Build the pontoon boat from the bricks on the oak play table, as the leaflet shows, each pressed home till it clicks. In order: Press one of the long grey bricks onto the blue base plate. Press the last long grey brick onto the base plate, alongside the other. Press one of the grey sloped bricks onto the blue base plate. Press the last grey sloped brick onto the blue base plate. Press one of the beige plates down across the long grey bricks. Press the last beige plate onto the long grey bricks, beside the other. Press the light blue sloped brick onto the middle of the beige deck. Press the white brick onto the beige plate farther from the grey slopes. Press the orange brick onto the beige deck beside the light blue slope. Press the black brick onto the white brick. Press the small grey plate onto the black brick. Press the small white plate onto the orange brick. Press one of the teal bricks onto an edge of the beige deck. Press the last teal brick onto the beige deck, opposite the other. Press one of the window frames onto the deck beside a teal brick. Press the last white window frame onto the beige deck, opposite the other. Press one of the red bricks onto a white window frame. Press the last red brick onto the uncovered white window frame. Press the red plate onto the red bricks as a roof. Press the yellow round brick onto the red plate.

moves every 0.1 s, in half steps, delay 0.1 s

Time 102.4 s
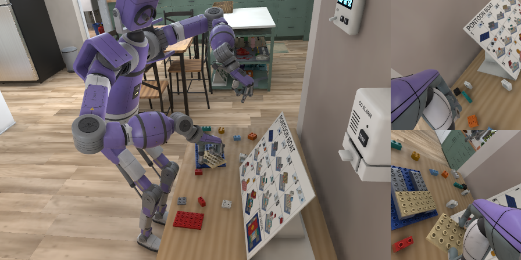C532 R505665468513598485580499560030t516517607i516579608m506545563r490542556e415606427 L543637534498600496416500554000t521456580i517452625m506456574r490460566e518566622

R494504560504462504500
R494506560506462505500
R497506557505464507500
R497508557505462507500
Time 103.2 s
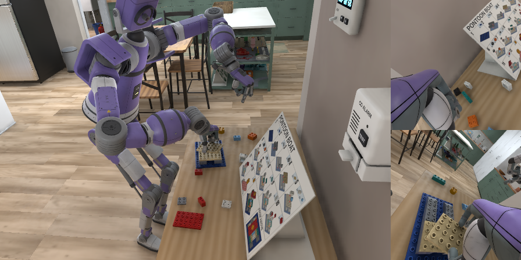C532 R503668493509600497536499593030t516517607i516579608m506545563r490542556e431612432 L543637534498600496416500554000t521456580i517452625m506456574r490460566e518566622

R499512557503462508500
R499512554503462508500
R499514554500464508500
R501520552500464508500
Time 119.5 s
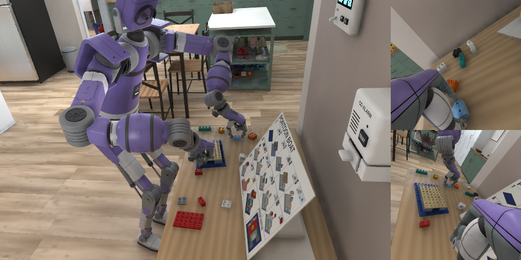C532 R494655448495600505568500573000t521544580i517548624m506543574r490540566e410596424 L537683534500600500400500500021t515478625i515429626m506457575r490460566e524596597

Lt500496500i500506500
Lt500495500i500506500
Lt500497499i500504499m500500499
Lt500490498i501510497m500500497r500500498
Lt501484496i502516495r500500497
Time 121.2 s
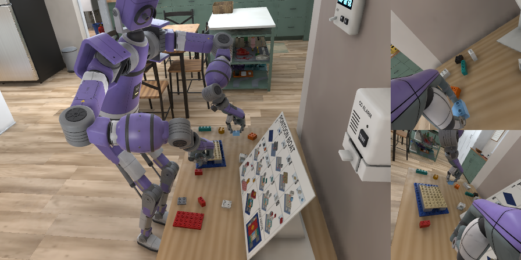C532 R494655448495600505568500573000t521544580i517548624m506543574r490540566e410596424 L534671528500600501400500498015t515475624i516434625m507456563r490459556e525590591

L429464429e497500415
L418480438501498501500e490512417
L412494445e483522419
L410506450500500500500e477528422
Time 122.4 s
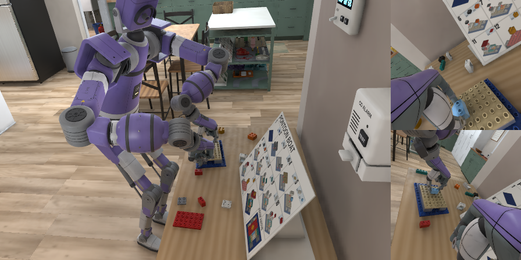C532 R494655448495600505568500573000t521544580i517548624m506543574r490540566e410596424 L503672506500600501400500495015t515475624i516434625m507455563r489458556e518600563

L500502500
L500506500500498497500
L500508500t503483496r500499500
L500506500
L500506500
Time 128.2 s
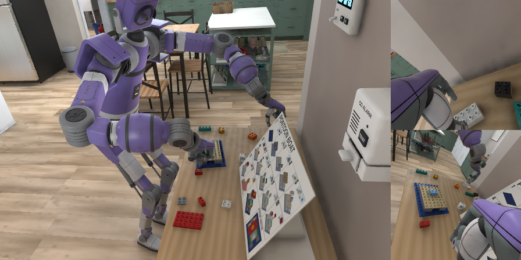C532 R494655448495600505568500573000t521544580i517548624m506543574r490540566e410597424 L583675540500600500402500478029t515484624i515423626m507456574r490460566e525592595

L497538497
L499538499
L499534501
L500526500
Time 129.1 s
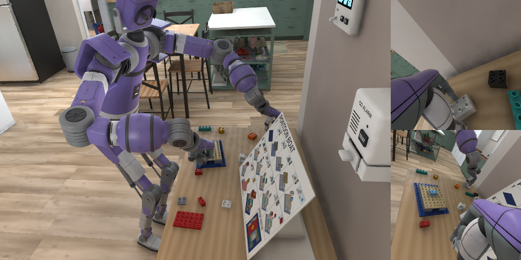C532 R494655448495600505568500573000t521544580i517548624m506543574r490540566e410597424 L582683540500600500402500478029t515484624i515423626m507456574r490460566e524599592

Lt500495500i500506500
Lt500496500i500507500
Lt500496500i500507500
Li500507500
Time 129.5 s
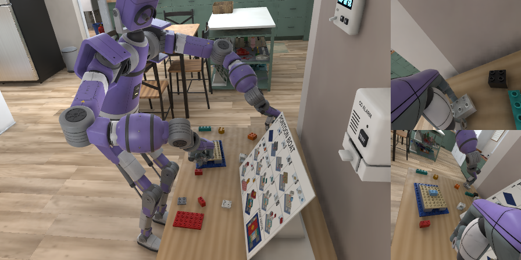C532 R494655448495600505568500573000t521544580i517548624m506543574r490540566e410597424 L582683540500600500402500478019t515478624i515431626m507456574r490460566e524599592

Lt499496500
Lt500495499i501507498
Lt501488497i502513496m500500497r500500498
Lt502482496i503518494r500500497
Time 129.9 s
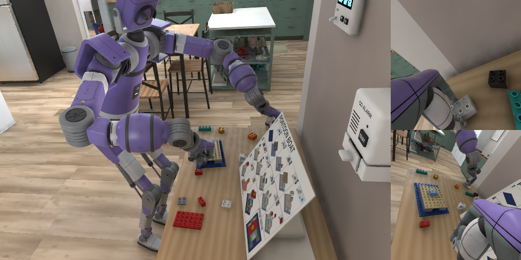C532 R494655448495600505568500573000t521544580i517548624m506543574r490540566e410597424 L582683540500600500402500478017t515477624i515435626m507456574r490460566e524599592

Lt502482496i503516495m500500497r500500497
Lt502481495i503518494m500500497r500500497
Lm500500497r500500497
Lm500500497r500500497
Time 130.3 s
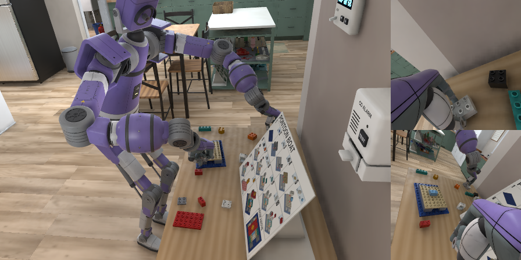C532 R494655448495600505568500573000t521544580i517548624m506543574r490540566e410597424 L582683540500600500402500478015t515476624i515435626m507456570r490460561e524599592

hold
L500496500t501483496m500500497r500499497
L500480500
L498462496500502500500m500500497e505472510
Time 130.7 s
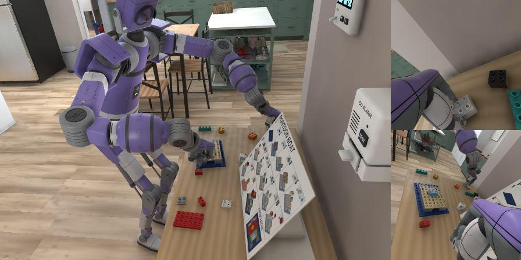C532 R494655448495600505568500573000t521544580i517548624m506543574r490540566e410597424 L582683540500600500402500478016t515476624i515435625m507456566r490459558e524598593

L489450479500512500500m500500497r500499499e507464510
L477446463503524500500e507464507
L470454453504532501500e506470503
L468458446504538501500m500499499r500499499e503472500
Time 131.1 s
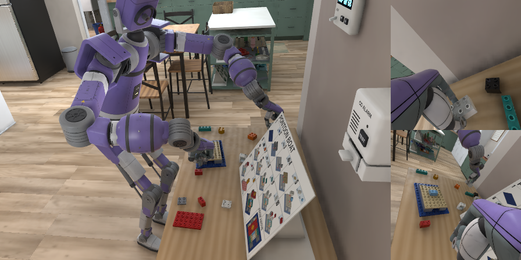C532 R494655448495600505568500573000t521544580i517548624m506543574r490540566e410597424 L579672535501600501401501489016t515476624i515435625m507456563r490458557e525590594

L463468446504538501500e503478497
L461472448501538501500e503480497
L456480454501538501500e501484499
L453480457500538500500e501484501
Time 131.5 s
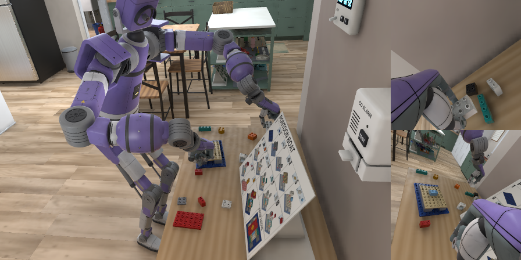C532 R494655448495600505568500573000t521544580i517548624m506543574r490540566e410596424 L570665523501600503402500521016t515476624i515435625m507455562r490457556e526586593

L449486458500538500500e501488501
L447488460499538501500e501490501
L446488461499536501500e500490500
L443492461499536501500e500492497
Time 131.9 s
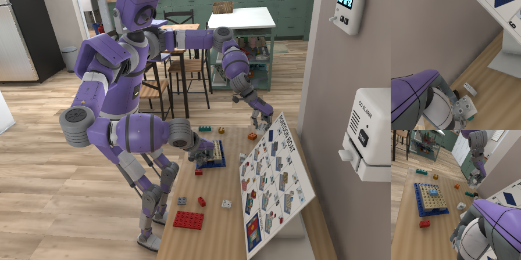C532 R494655448495600505568500573000t521544580i517548624m506543574r490540566e410597424 L560662515502600503410500544016t515476624i515435625m507455562r490457556e526584594

L440492461499538501500e500492497
L441494464499538501500e501494496
L441496464499538501500e501494493
L439498466499538501500e501494490
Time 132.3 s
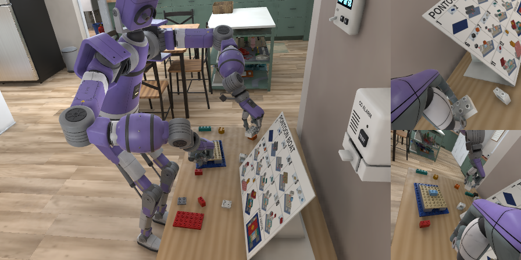C532 R494655448495600505568500573000t521544580i517548624m506543574r490540566e410597424 L547661507502600502426500567016t515476624i515435625m507455562r490457556e526582592

L436498466499538501500e501494484
L432502467500536503500e501496482
L429504467500536503500e499500480
L428508469499538501500t502482495e499500477
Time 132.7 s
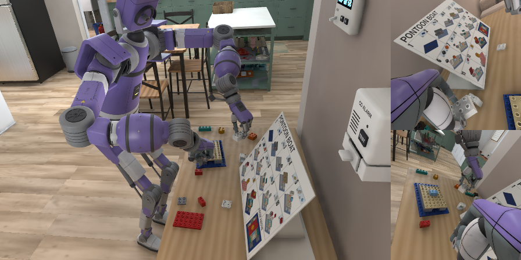C532 R494655448495600505568500573000t521544580i517548624m506543574r490540566e410596424 L533661500501600501447500585016t515476624i515435625m507455562r490457556e526581588

L427512470499538501500
L424516470499538501500
L422516472500538500500
L421520473500538500500
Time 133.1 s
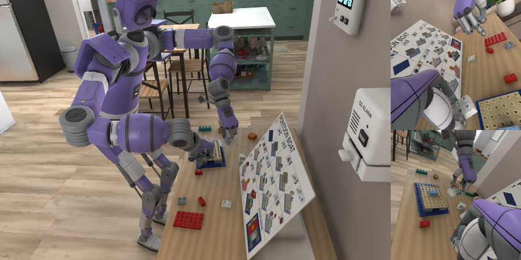C532 R494655448495600505568500573000t521544580i517548624m506543574r490540566e410596424 L517664494501600500473500596016t516476624i515435625m507455562r490457556e526583582

L431524477501532501500
L443530480501528501500e494508462
L467532489500516500500e495516473
L487532496e497522492
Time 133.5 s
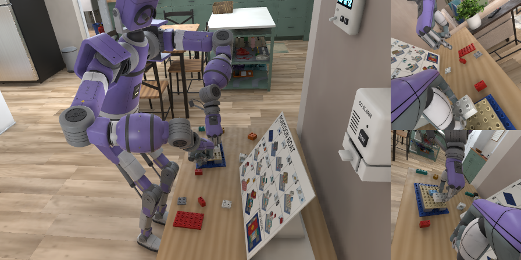C532 R494655448495600505568500573000t521544580i517548624m506543574r490540566e410597424 L504669489501600501495499600016t516476624i515435625m507455562r490457556e525585575

L497520500
L503506500499500501500
hold
hold
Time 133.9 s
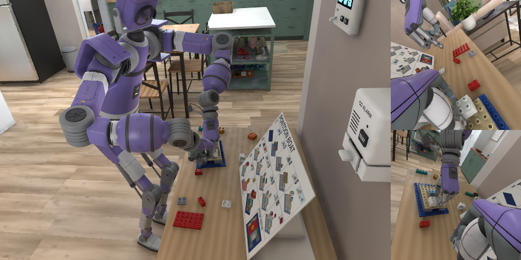C532 R494655448495600505568500573000t521544580i517548624m506543574r490540566e410597424 L503672489501600500496500600016t516476624i515435625m507455562r490457556e524587575

L501504501500502500500
L503506503
L502506504
L500506503
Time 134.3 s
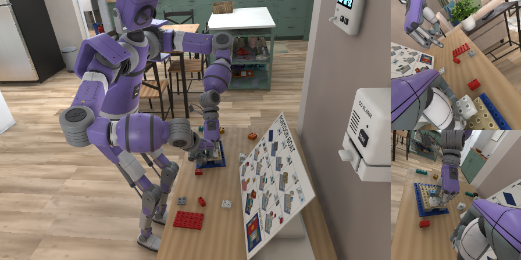C532 R494655448495600505568500573000t521544580i517548624m506543574r490540566e410597424 L503673489501600500497500600016t516476624i515435625m507455562r490457556e524588575

L500506500
L500508500
L500508500
L500508500
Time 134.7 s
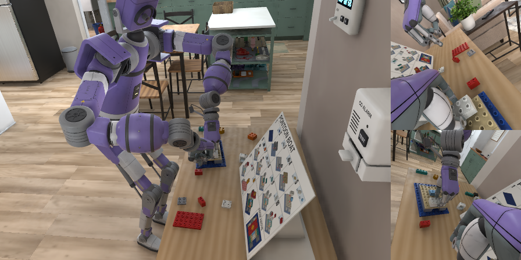C532 R494655448495600505568500573000t521544580i517548624m506543574r490540566e410597424 L503675489501600500497500600016t516476624i515435625m507455562r490457556e524589575

L500512500
L500514500
Lt501482496i502516495
hold
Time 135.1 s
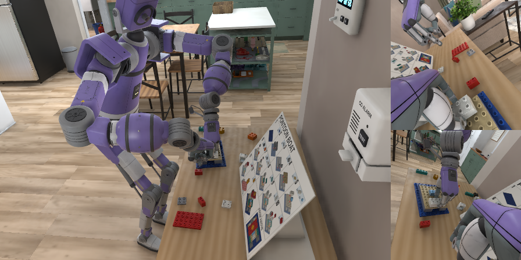C532 R494655449495600505568500573000t521544580i517548624m506543574r490540566e410597424 L503675489501600500497500600016t515477624i515436625m507455562r490457556e524589575

hold
L501506501
L501500501t501486497i502512497
Lt500495499i500504499
Lt500501500i500500499
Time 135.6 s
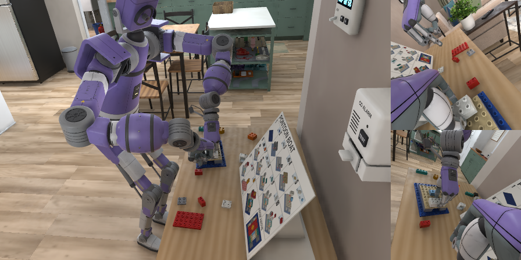C532 R494655448495600505568500573000t521544580i517548624m506543574r490540566e410597424 L503675489501600500497500600019t515478624i515434625m507455562r490457556e524589575

Lt500502500i500499500
Lt500502500i500499500
Lt500502500i500498500
Lt500505500i500493500m500501502r500501502
Lt500504500i500491500m500501506r500501505
Lt500501500r500501505
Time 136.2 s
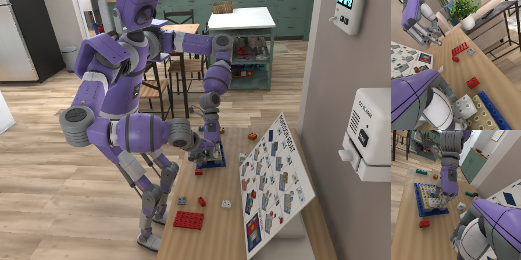C532 R494655448495600505568500573000t521544580i517548624m506543574r490540566e410597424 L503675489501600500497500600025t515482624i515429625m507455564r490458557e524589575

Li500497500m499500506r500501506
L500498500m499500506r500501505
L500490500r500501504
L500480500m500500503
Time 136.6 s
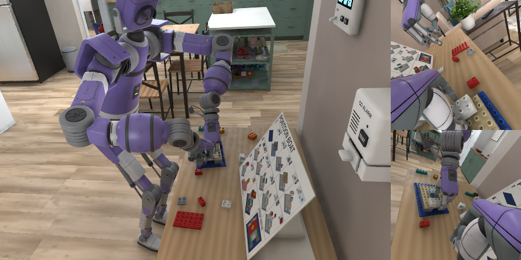C532 R494655448495600505568500573000t521544580i517548624m506543574r490540566e410597424 L503675489501600500497500600027t515482624i515425625m506456572r490459564e524589575

L500466500r500500501
L497460500
L500474500
L500492500
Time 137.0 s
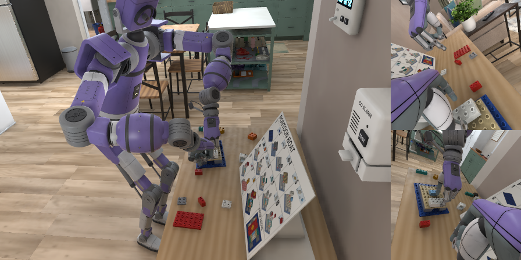C532 R494655448495600505568500573000t521544580i517548624m506543574r490540566e410597424 L503668490501600500497500600027t515482624i515424625m506456574r490460566e525584576

hold
hold
Lt504497501i500496500m500500502
Lt527485499i500481499m499498517r500501507
Lt548463487i503456490m498473545r498492533
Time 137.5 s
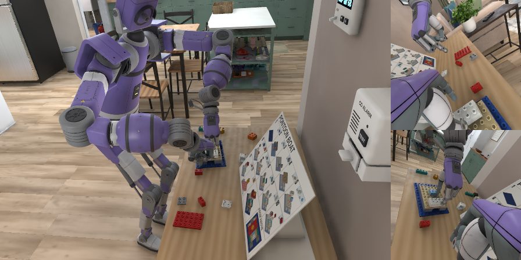C532 R494655448495600505568500573000t521544580i517548624m506543574r490540566e410597424 L503668490501600500497500600026t519480625i515421625m506456576r490460566e525583576

Lt546445469i509446479m498422543r495451553
Lt519437457i509459477m499402512r492407530
Lt493450462i508478483m500422480r494408494
Lt486471478r498446476
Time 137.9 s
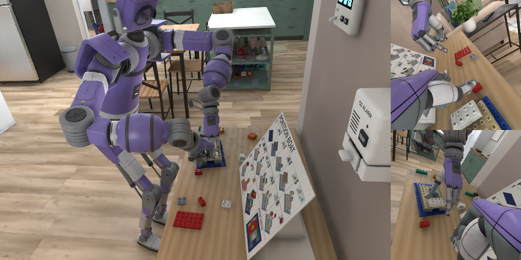C532 R494655448495600505568500573000t521544580i517548624m506543574r490540566e410597424 L503668489501600500497500600035t571416588i523363604m504367619r483388619e525583576

Lt494492494i501501501m500492492
Lt498507506i494523519m500521515r501505504
Lt493522513i491555528m500572519r502545522
Lt482534512i492578520m501599484r506589504
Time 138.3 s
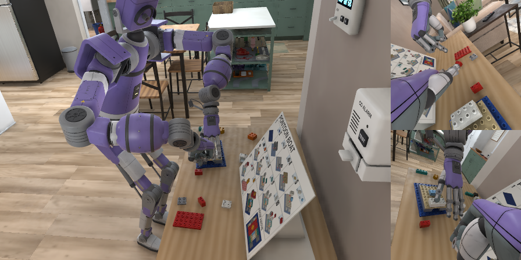C532 R494655448495600505568500573000t521544580i517548624m506543574r490540566e410597424 L503668489501600500497500600020t559403580i522373613m504364616r483363605e525583576

Lt470542501i498567505m502576454r507587464
Lt472535494i501534497m501532456r505551449
Lr502513467
Lt491508495i500503499m501501494
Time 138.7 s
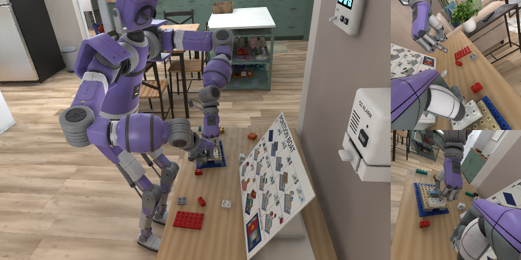C532 R494655448495600505568500573000t521544580i517548624m506543574r490540566e410597424 L503668490501600500497500600000t529449585i517450625m506456578r490460574e525584576

Lt497502498i500502500m501500497r500500495
L501504501t498502499i500501500
L503510506500502503500i500501500
L502516507t499501499i500501500
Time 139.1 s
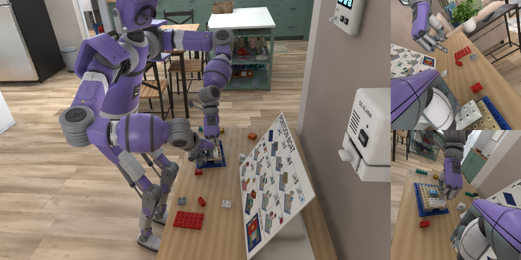C532 R494655448495600505568500573000t521544580i517548624m506543574r490540566e410597424 L504668490500600500497500600000t522455581i517451625m506456574r490460567e525584576

L502518504t499501499e499508499
L500520503e498512496
L499524501e499518499
L497528503e499520501
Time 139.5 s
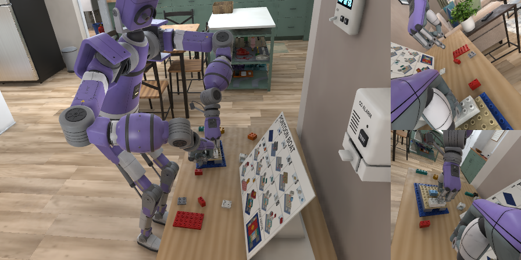C532 R494655448495600505568500573000t521544580i517548624m506543574r490540566e410597424 L504671490500600500498500600000t521456580i517453624m506456574r490460566e525586576

L499534507i500499501
L499536510
Li499495502
L496524510i499497501
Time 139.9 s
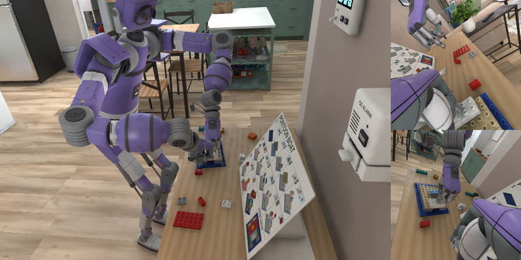C532 R494655448495600505568500573000t521544580i517548624m506543574r490540566e410596424 L504672490500600498498502600000t521457580i518457623m506456574r490460566e525587576

L496510510t500499500i499496501
L498498509i499494502
L499486507i499497501
L499478501i500498501
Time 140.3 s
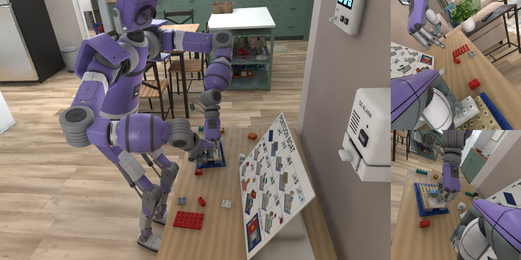C532 R494655448495600505568500573000t521544580i517548624m506543574r490540566e410597424 L504672491499600500498500600000t521456580i517451625m506456574r490460566e525585577

L500474497i500501500
L500480497
L500490497
Li500501500
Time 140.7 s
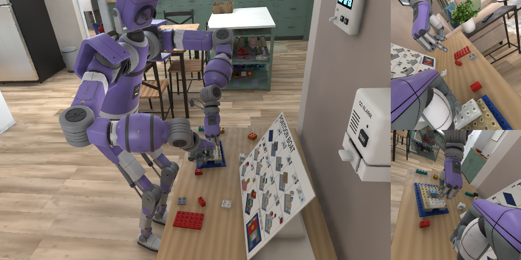C532 R494655448495600505568500573000t521544580i517548624m506543574r490540566e410596424 L504667491499600500498500600000t521456580i517451625m506456574r490460566e525582577

hold
hold
Lt500500502i499497501
Lt499502517i498483504
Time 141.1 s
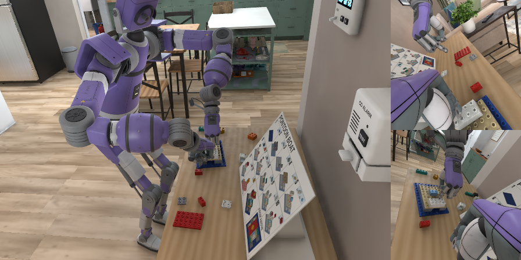C532 R494655448495600505568500573000t521544580i517548624m506543574r490540566e410596424 L504667490499600500498500600000t521456580i517453624m506456574r490460566e525582576

Lt497519538i497463504
Lt496542540i499455500
Lt496551523i500461496
Lt498533505
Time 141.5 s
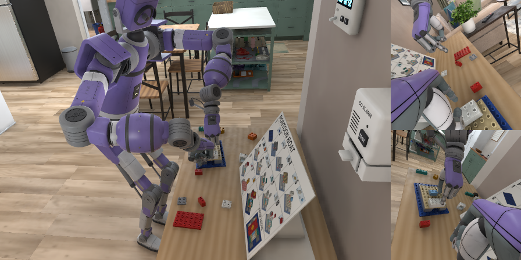C532 R494655448495600505568500573000t521544580i517548624m506543574r490540566e410596424 L504667490499600500498500600037t517485624i515410628m507456574r490460566e525582576

Lt499516498i500490497
Lt499507498
hold
hold
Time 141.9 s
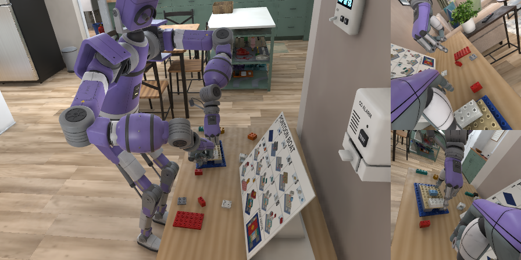C532 R494655448495600505568500573000t521544580i517548624m506543574r490540566e410596424 L504667490499600500498500600070t515511623i515395624m507456574r490460566e525582576

hold
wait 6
L501498501500498500500t500498501i500501500
L513490509500496500500t500489502i500506502
L528482517500492500500t500484501i500510501
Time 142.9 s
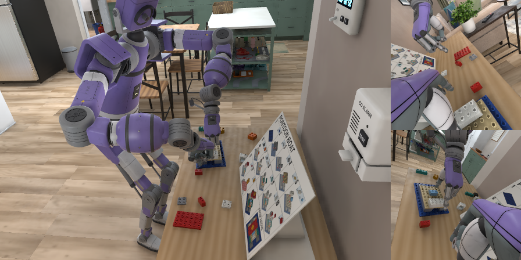C532 R494655448495600505568500573000t521544580i517548624m506543574r490540566e410597424 L505666491499600500496500600066t515509624i515399625m507456574r490460566e525582578

L548476533499484499500t500488500i500511500e504478539
L563474547500476497500i500510499
L574486558501472499500i500510500
L579502562501470499500t500498498i500512500
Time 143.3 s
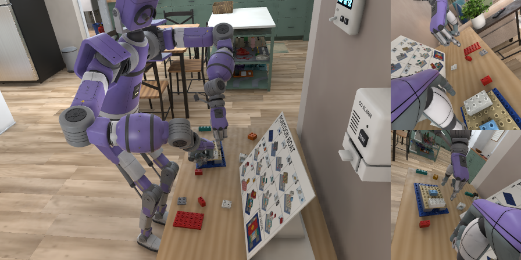C532 R494655448495600505568500573000t521544580i517548624m506543574r490540566e410596424 L515662499501600500483500599047t515496625i515412625m507456574r490460566e526578589

L580514566501468499500t500492500i500505500
L581518569500466497500t500488500i500505500e494514563
L581518572501464499500t500497500i500503500
L581518572500464500500t501494500i501510499m500500498r500500498
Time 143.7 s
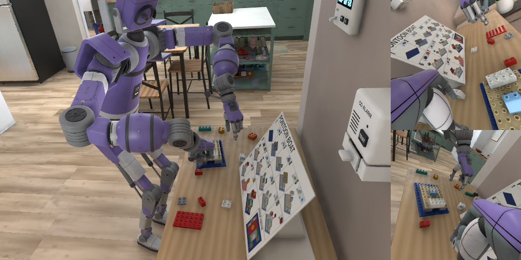C532 R494655448495600505568500573000t521544580i517548624m506543574r490540566e410596424 L535665515501600501457500590033t515487624i515422626m507456574r490460566e525580602

L576516571499464501500t500498500i500501500m499500500r500500499
L574516571499466501500t500501500i500499500m500500501
L565516563499470501500t500499500r500500501e490506534
L554516553499474501500t500498500i500499500
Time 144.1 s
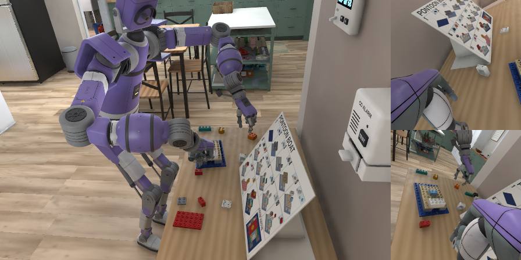C532 R494655448495600505568500573000t521544580i517548624m506543574r490540566e410596425 L550669529500600500436500577031t515486624i515424625m506457574r490460565e523583612

L535518533500482500500
L516520515
L504514504
L500506500500498500500
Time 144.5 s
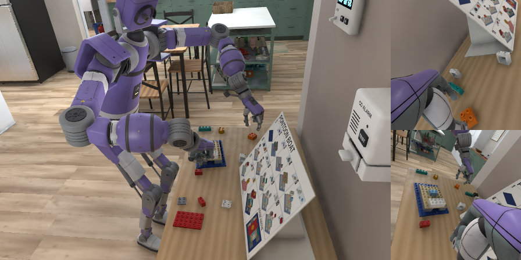C532 R494655448495600505568500573000t521544580i517548624m506543574r490540566e410596424 L555672534499600500430500572029t515484624i515423625m507456574r490460566e522585614

hold
L500500500
L500502500
L500512500
